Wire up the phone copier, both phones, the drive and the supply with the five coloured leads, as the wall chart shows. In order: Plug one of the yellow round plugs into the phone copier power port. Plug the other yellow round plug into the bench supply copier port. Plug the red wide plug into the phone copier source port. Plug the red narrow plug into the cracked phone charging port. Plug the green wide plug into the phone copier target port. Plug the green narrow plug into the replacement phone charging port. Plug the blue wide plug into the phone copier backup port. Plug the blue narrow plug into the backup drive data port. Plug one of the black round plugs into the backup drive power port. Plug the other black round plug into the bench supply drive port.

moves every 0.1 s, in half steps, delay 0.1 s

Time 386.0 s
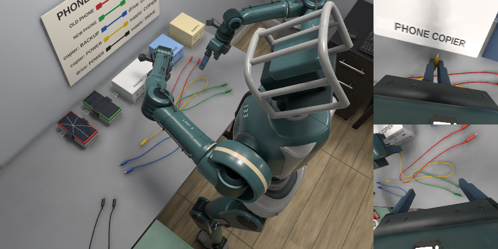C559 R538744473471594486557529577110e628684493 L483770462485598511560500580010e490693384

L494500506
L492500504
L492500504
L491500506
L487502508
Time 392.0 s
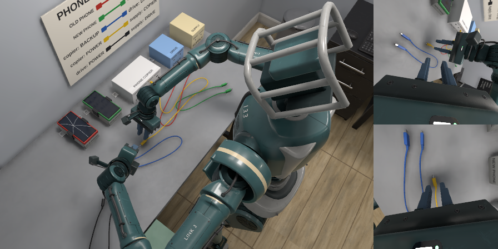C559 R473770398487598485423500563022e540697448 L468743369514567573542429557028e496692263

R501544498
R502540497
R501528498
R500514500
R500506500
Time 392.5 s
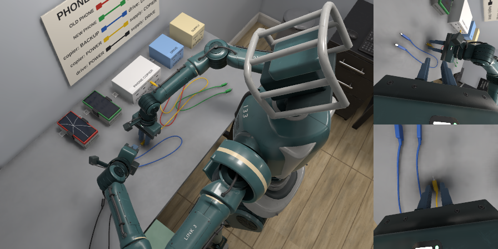C559 R474780397487598485423500563022e540703447 L468743369514567573542429557028e496692263

hold
R500500500500500500478
hold
hold
hold
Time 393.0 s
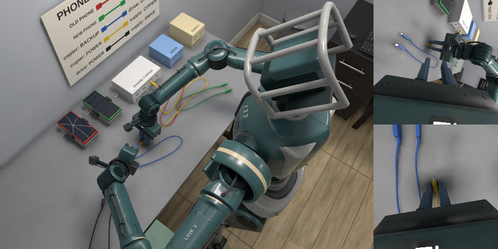C559 R474781397487598485423500563012e540703446 L468743369514567573542429557028e496692263

hold
hold
R502482501e498482503
R504462505500502500500 L502500501
R509432518500514500500 L510500514
R519416537498526499500 L523500530
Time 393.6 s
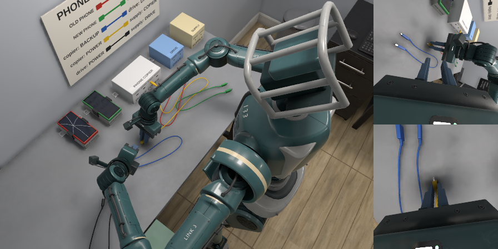C559 R474777397487598485423499564010e540700448 L468743369514567573542429556028e496692264

R532424564498530499500 L540500556
R544448585500530500500e548450580 L555500575
R550472598500530500500e555462580 L564500588
R553488605499528497500e565476579 L566500592500498500500e436486570
R554496606499528497500e570486575 L566500592e433480583
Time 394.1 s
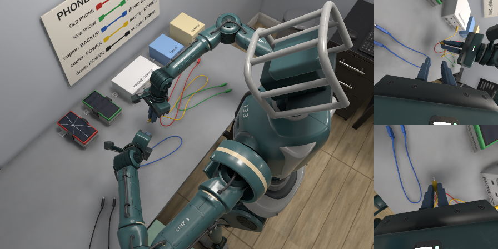C559 R483761414483598489442499581010e550687466 L479743384515567573543429556028e486691272

R554498606500528500500e573486568 L564498591
R554498603500528500500e575486560 L564500591
R552498602500528500500e579488555 L564500591500498500500
R553498605501530498500e582492550 L565500589
R554496606501530498500e579496543 L560496586
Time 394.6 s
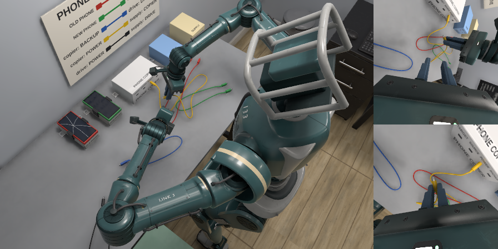C559 R497760442481598493464500593010e570684483 L497743408515567573542429557028e470688298

R555498604498528499500e581498537 L545498566
R554498603500528500500e584496532 L527500542
R554498603500528500500e582500526 L512502518
R553496605500528500500e576500519
R553498605500528500500
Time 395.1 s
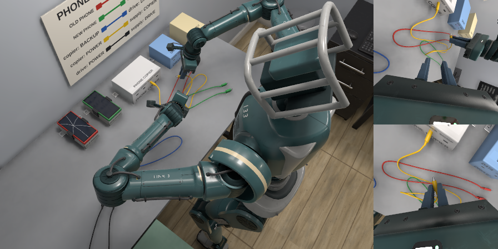C559 R512759469479598498490500599010e592683492 L509743423514567573542429557028e465690318

R554498603501528498500
R554498603501528498500 L500500500
R554496603500530500500
R554496606500530500500e555500501
R554498606500528500500e546502499
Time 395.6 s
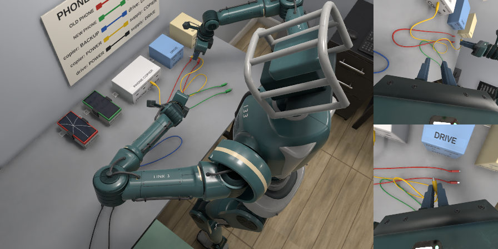C559 R526759496480598503516500599010e610685495 L509743423514567573542429557028e465690318

R553498605502528501500e537500498
R553502605500530500500
R549506607500530500500
R547514606500528500500
R540522606503528499500
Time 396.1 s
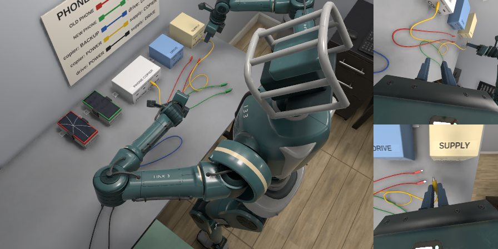C559 R540759524481598508541501591010e619686495 L509743423514567573542429557028e465690318

R534526600503526499500
R523522578502520501500
R514516550500514500500
R506508523
hold
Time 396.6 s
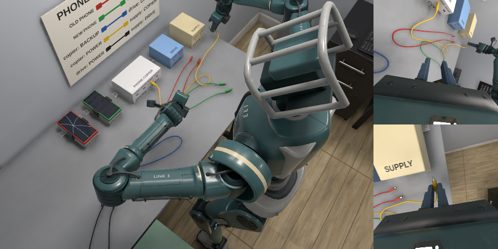C559 R549764546483598512559501581010e615690495 L509743423514567573542429557028e465690318

R497500501502500501500
hold
R500500500
hold
hold
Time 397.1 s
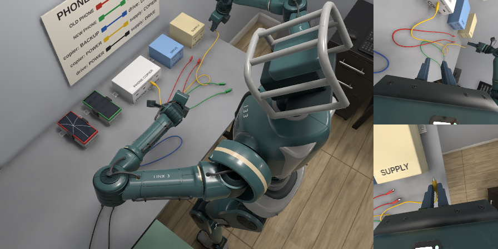C559 R549765547483598512560500580010e615690495 L508743423514567573542429557028e465690318

hold
R492504487e496492499
R483508474
R475516462500502500500
R470524458
R471526471
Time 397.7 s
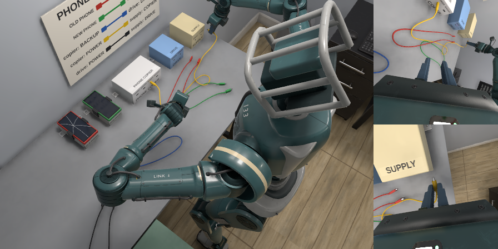C559 R546766542483598513560500580010e614689495 L509743423514567573542429557028e465690318

R477522487498500499500
R487514498
R492506502
R494500506
R492500504
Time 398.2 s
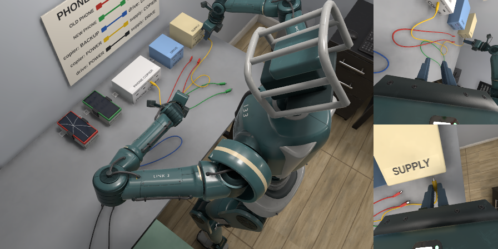C559 R541771539484598512560500580010e610691495 L508743423514567573542429557028e465690318

R491500506
R491500506
R488500507
R487500508
R484500509
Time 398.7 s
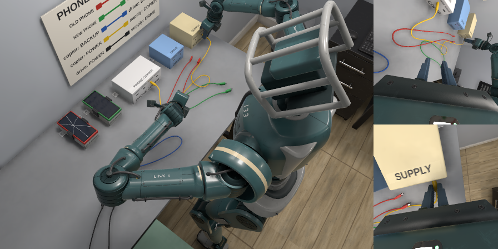C559 R539771540484598512560500580010e607692495 L509743423514567573542429557028e465690318

R483500511
R483500511
R482500512
R486500507
hold
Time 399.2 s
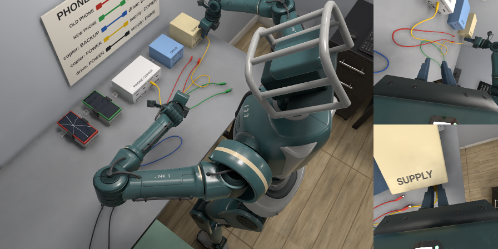C559 R538771541485598511560500580010e604693495 L509743423514567573542429557028e465690318

hold
R486500507
R484500509
hold
hold
R488500507504500505500
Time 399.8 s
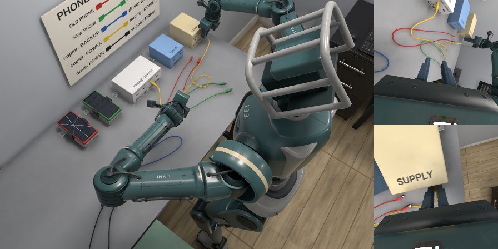C559 R538771541486598511560500580010e603693495 L509743423514567573542429557028e465690318

R492500504
R497500501
R500498500
R501498498
hold
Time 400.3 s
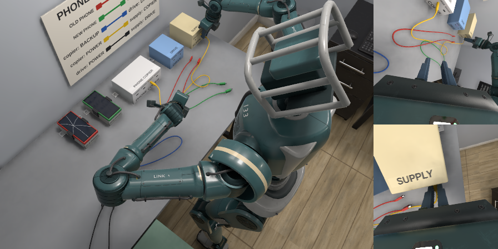C559 R538771541484598512560500580010e605692495 L508743423514567573542429557028e465690318

hold
R498498499
R497500501500500500512
hold
hold
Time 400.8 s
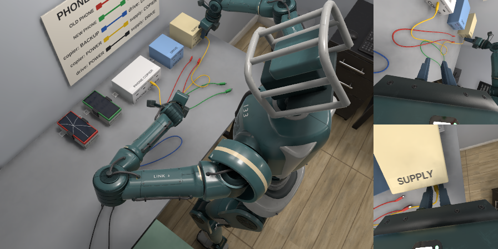C559 R537771541484598512560500580020e605692495 L509743423514567573542429557028e465690318

hold
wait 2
R505486496
R507470493e517480504
R510456485498508499500e522472500 L500500500
R508452477497516498500e523468498
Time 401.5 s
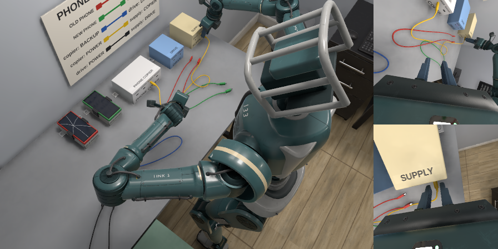C559 R538767540484598513561500579022e607691495 L509743423514567573542429557028e465690318

R503460473497524498500
R499472473495532497500
R496484471493536496500
R494486469495536497500
R494490469495536497500
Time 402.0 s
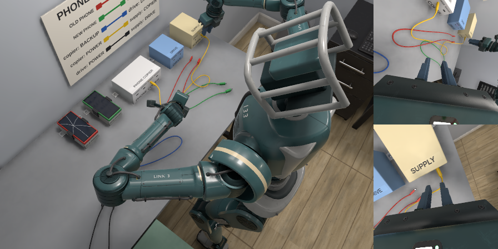C559 R538759533490599512579501561022e610685495 L508743423514567573542429557028e465690318

R494492472495536497500
R493496474493536496500
R495500475492536497500
R495504475494536498500
R494508472494536498500
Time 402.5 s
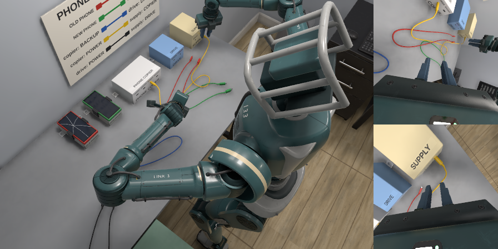C559 R537757526496599510595500532022e607683495 L508743423514567573542429557028e465690318

R493512474493534500500e488498499
R493514474493536500500e487494498
R493518474494536501500
R493522474494536501500
R495526475493536500500
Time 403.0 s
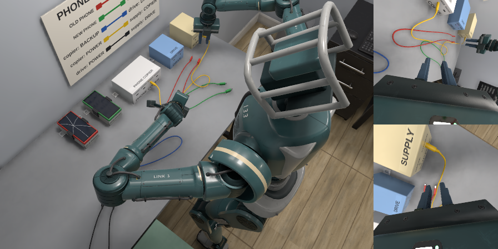C559 R535761519499600506600501499022e604683495 L508743423514567573542429557028e465690318

R494528477493536500500
R494528477494534501500
R494526479494532501500
R496518485496524499500
R497510491497516501500
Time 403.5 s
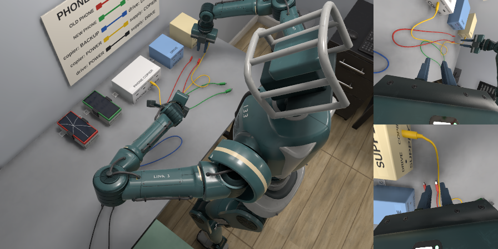C559 R534768513500600501595500469022e602686495 L508743423514567573542429557028e465690318

R499506494
hold
R500500500
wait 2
R499510497500500500491
R496524495500498500500
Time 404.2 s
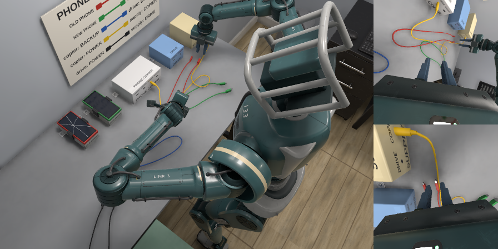C559 R533769512500600500593500464022e602687495 L508743423514567573542429557028e465690318

R497538493
R497544493498498499500
R498540496e484514499
R497532498e487506498
R500516500e494504498
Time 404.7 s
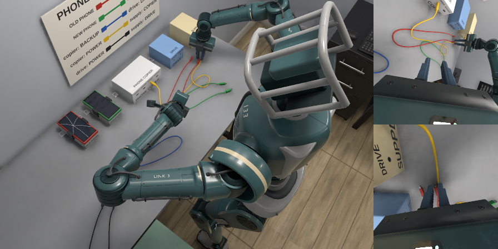C559 R533779511500600499594499466013e599691494 L508743423514567573542429557028e465690318

hold
R500500500
R500500500502500501487
hold
R500500500500500500500
